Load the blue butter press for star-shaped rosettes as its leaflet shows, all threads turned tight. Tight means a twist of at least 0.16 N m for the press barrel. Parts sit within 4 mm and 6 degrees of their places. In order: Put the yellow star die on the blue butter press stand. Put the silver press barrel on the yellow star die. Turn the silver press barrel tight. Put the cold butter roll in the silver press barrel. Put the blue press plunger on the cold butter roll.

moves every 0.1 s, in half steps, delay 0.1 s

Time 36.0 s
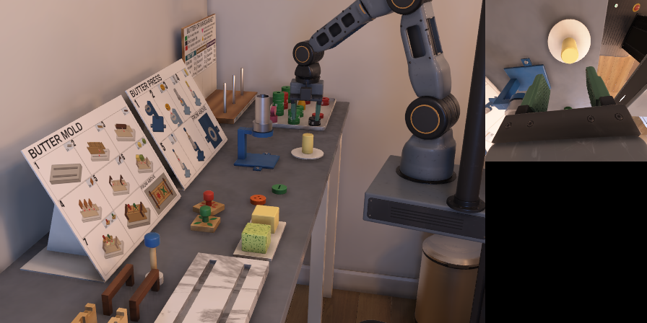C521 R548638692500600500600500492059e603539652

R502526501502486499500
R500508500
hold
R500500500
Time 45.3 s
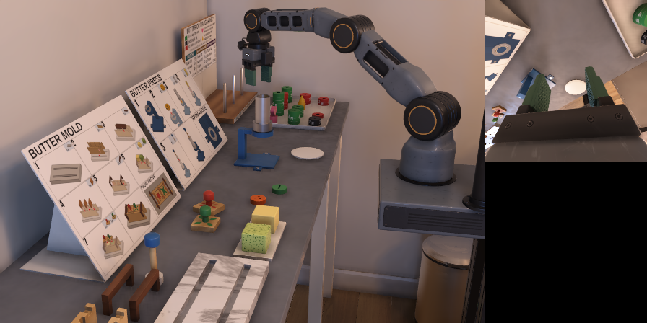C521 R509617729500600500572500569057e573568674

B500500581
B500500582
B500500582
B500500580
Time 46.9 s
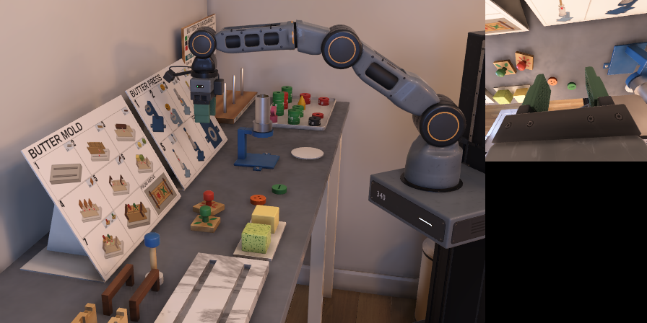C521 R473616633500600500516500599057e556568625

R499500494 B535502552
B542502562
R498502496 B547503568
R500502497 B550503574
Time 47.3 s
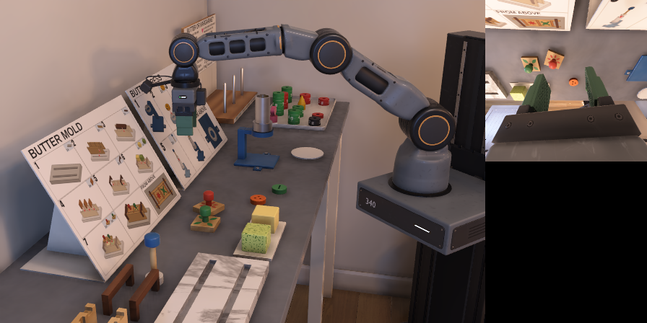C521 R462616599500600500500500600057e544568603

B552504576
B552504574
B549503571
B544503563
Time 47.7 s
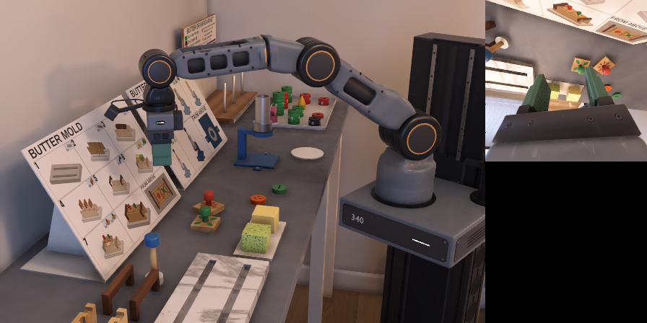C521 R455617549500600500478500598057e534568572

B538502555
B531502544
R499500503 B522501530
R500498504 B512501516
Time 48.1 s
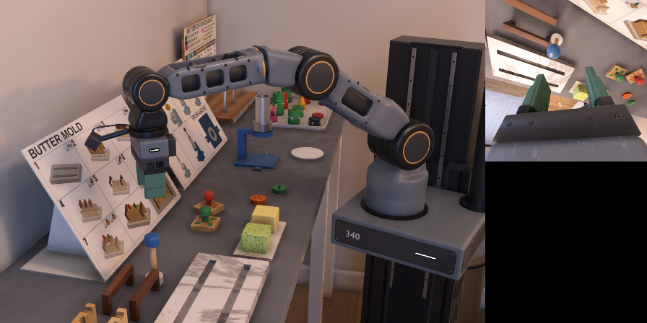C521 R456617514500600500463500593057e531568551

R499498507
hold
hold
hold
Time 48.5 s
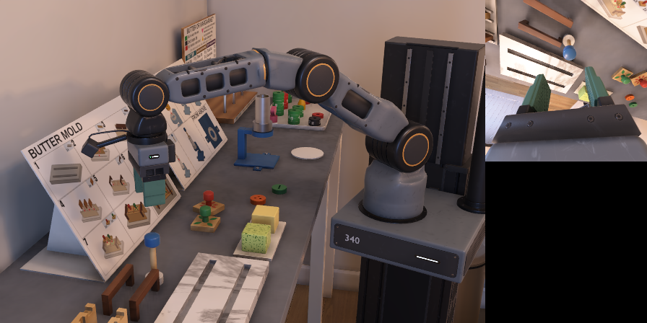C521 R456616511500600500462500593057e531568551

R502518504 B500500500
R504536509
R502550510500502500500
R502554510
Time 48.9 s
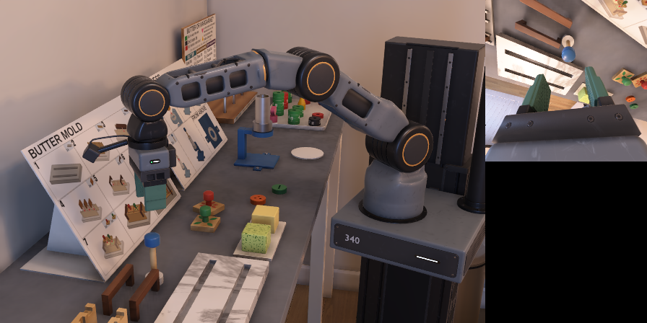C521 R457622512500600500462500593057e531566551

R502548505
R502536504
R500518500
R500506500
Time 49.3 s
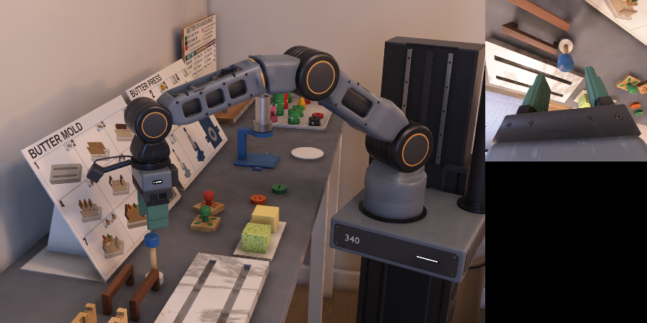C521 R457630514500600500463500593057e531567551

R500500500
hold
R500504500
R497522497
R492542497500502500500
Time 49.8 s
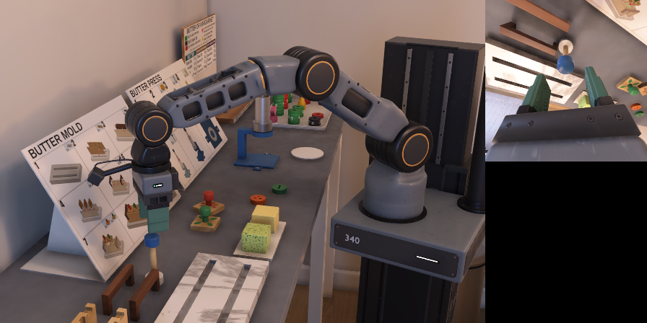C521 R457632514500600500463500593057e531567551

R495550498
R497544499500500500461
R500528500
R500514500
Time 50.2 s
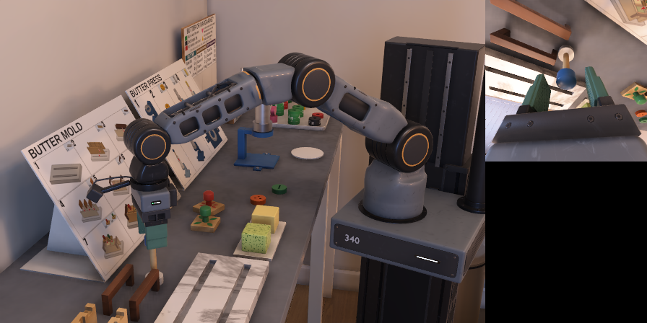C521 R456641513500600500463500593057e529571550

R500504500
hold
hold
hold
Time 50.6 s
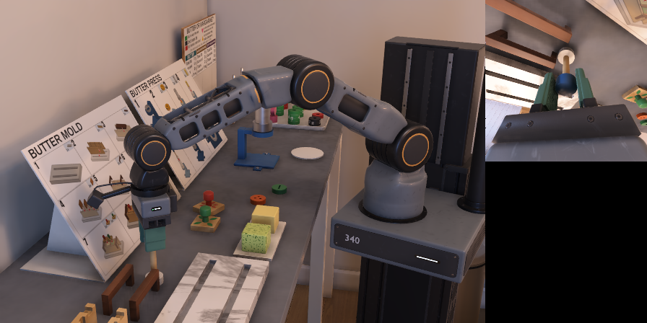C521 R456642513500600500463500593029e529571550

hold
hold
R502474505
R505448517500502500500
R517434549501508502500
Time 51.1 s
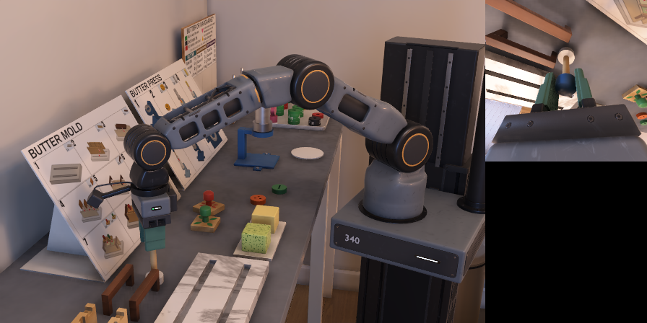C521 R456641513500600500463500593028e529570551

R527438580501514502500
R535448603500518500500
R539458614502522499500
R541464617503524501500
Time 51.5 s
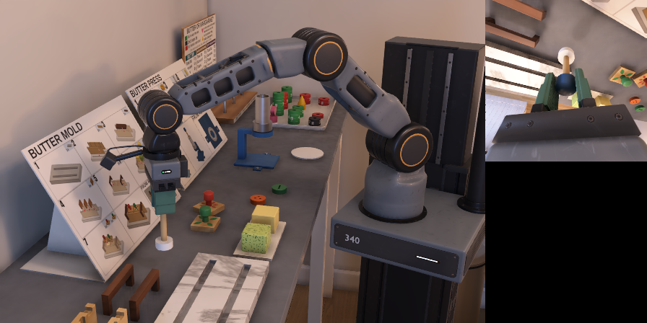C521 R463627531499600500474500596028e540553563

R542464619503526501500
R541466622503530501500
R541466622503532501500
R542466619503532501500
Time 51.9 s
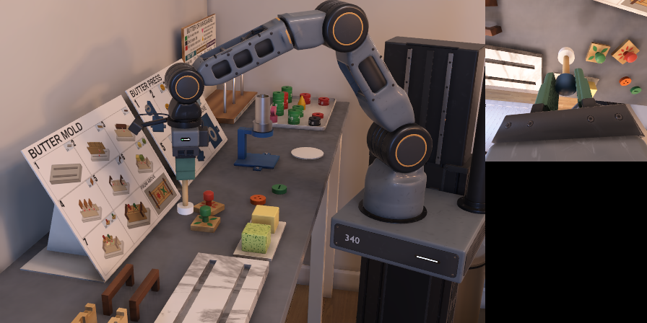C521 R471620556498600502493498600028e553543574

R542466619503534501500
R540466620503534501500
R540466620503536501500
R542466619503536501500
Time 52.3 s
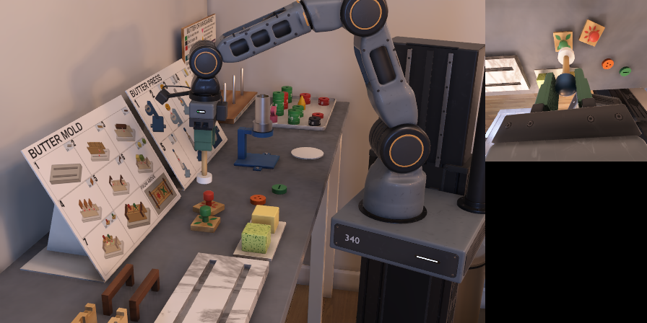C521 R480613581497600503517497598028e564538581

R542466619503536503500
R541464622503536503500
R541464622503536503500
R541466622501536502500
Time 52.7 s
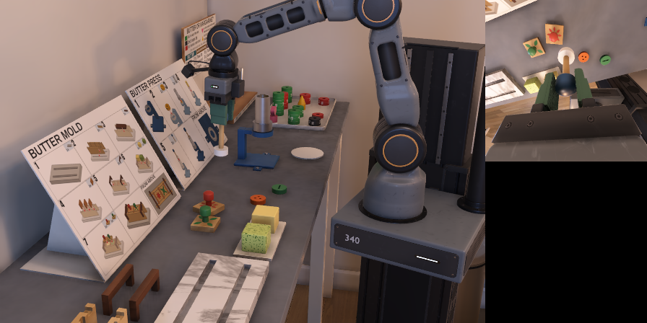C521 R489605606496600505543497590028e572536585

R542466619501534502500
R542466619503534503500
R541466622503534503500
R541466622502532504500
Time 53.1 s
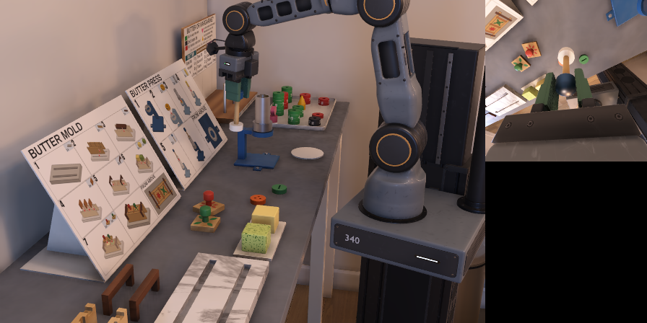C521 R498598630495600507564498577028e574536588

R541466622501528502500
R542466619501526502500
R542466619502526504500
R539470614503522503500
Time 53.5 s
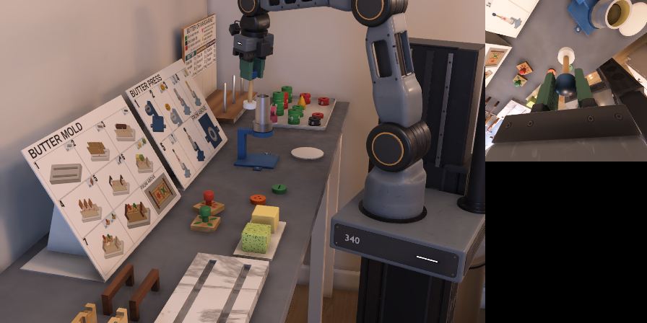C521 R507591655495600508578500563028e572538596

R537474604503518501500
R527490580500514500500
R517506554500508500500
R508508527
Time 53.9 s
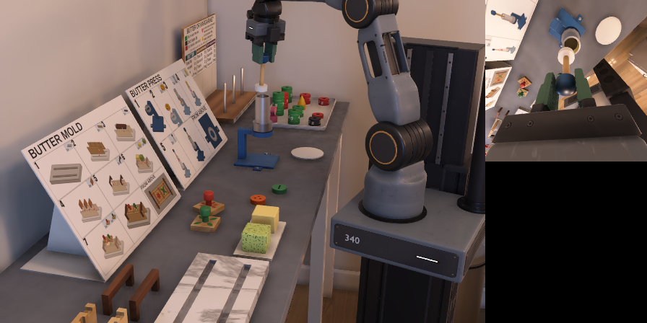C521 R514587673494599509584500554028e569540603

R503502507503502501500
hold
R500500500500500500500
hold
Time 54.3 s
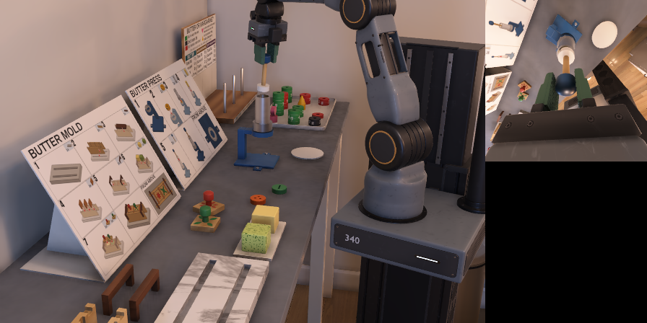C521 R515588676494599510585500552028e569541605

hold
hold
R499504498
R499510498
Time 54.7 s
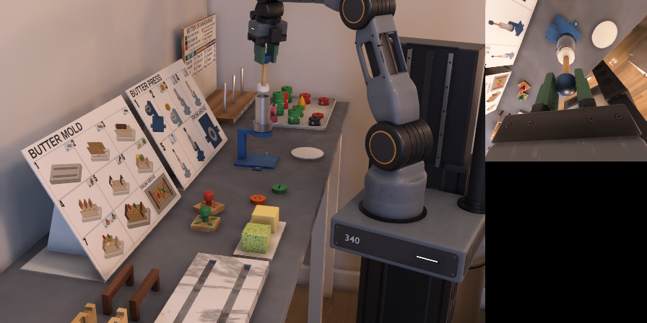C521 R515588676494599509585500552028e569541605

R500512496
R500510496
R499510498
R499510498
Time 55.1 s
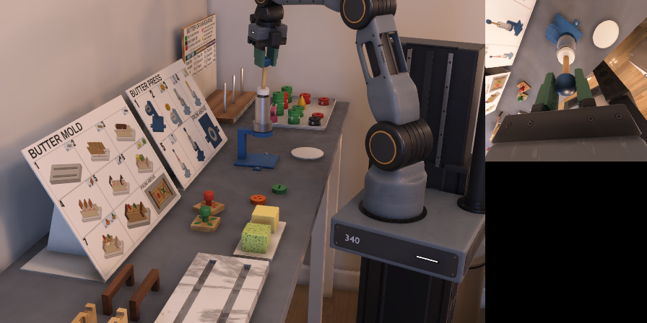C521 R515591676494599509585500552028e569541604

R500510500
R501506497
R504504494
R502502495497500497500
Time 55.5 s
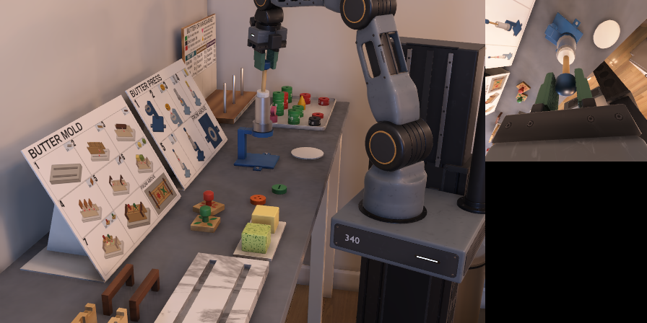C521 R515592675494599509585500552028e569541604

R500502500493500494500
R496504506489500494500
R495504509489500494500
R495504509490500493500
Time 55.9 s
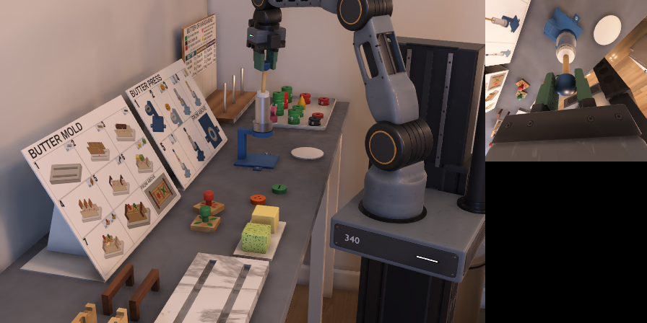C521 R514593676497600504585500552028e568542606

R496506506494500496500
R497508503
R499510503500500500500
R499510503
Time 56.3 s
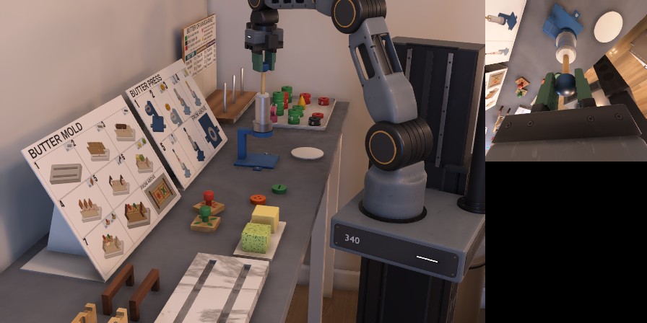C521 R514594677500600500585500552028e565544610

R499512503
R500512500
R500512500
R500508500
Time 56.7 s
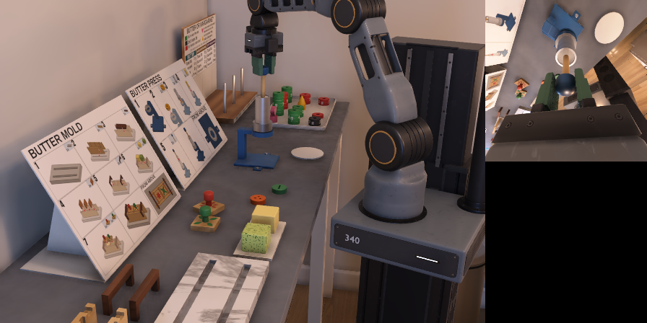C521 R514597677500600500585500552028e565544610

hold
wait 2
R500500500500500500522
hold
hold
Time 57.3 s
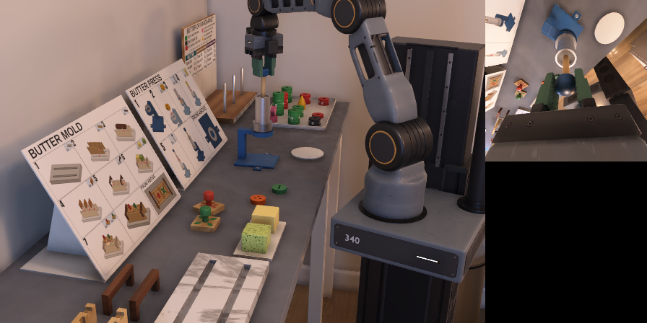C521 R514597677500600500585500552028e565544610

hold
hold
hold
R500500500500500500530
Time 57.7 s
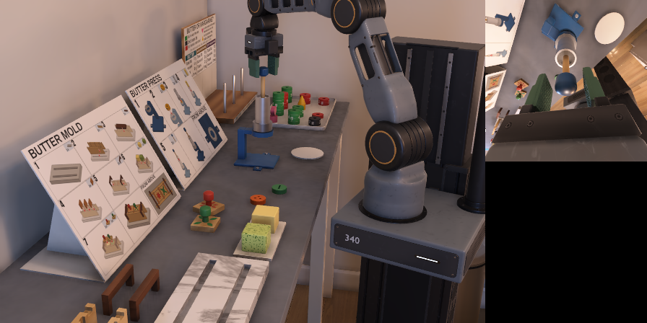C521 R514598677500600500585500552050e565544610

R500484500
R500458500
R504444494
R510448487
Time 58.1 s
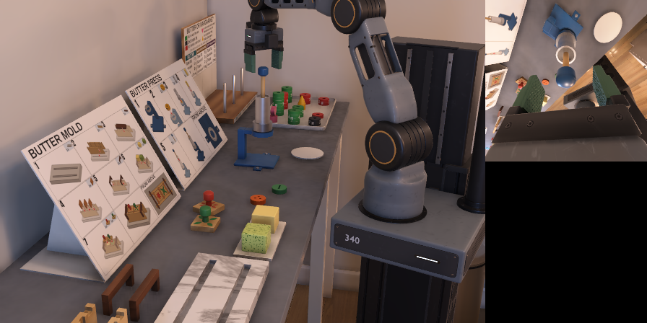C521 R514590677500600500585500552080e565544610

R523460468
R540474447
R548484440
R543492448
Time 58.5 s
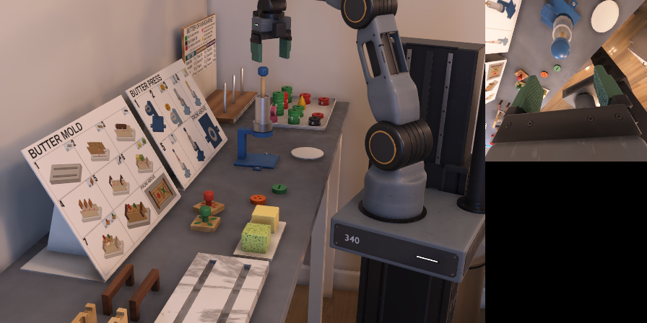C521 R521584667500600500585500552080e572539600

R526496469
R510498487
R501500497
hold
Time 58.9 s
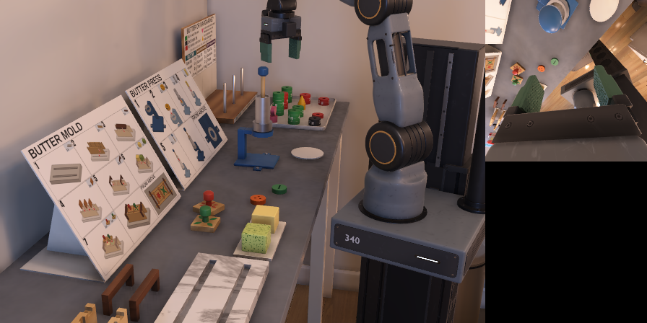C521 R524584663500600500585500552080e575537596

hold
hold
hold
hold
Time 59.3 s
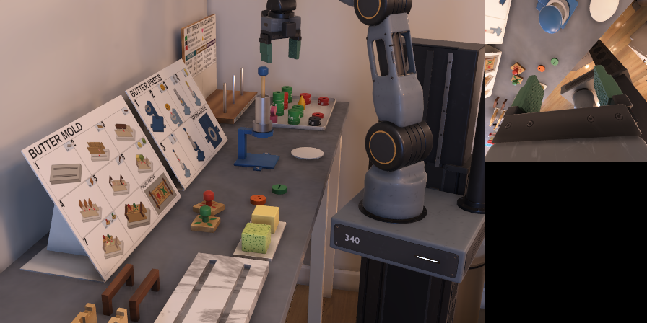C521 R524584663500600500585500552080e575537596

hold
hold
hold
hold
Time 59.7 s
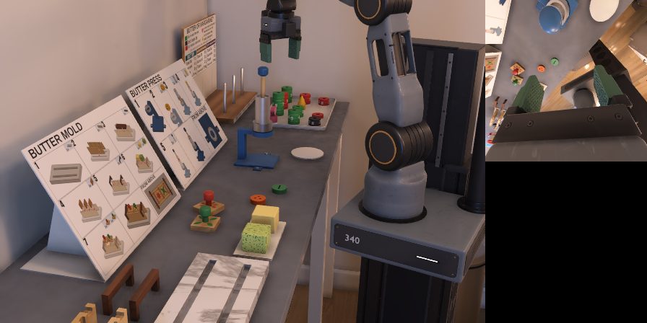C521 R524584663500600500585500552080e575537596

done
